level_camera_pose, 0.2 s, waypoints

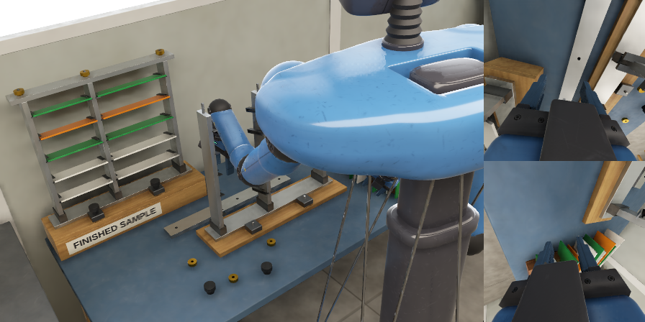R 375 991 1391, -18 81 55, -76 -47 44, 46. L -135 925 1479, -4 100 3, 62 5 -79, 69. Base. Camera 1074, -4 52 85, 100 7 0
R594748598482581555424453544046 L466731620496600503562505421069 B500500500

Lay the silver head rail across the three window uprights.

L469744615499600501559501419069
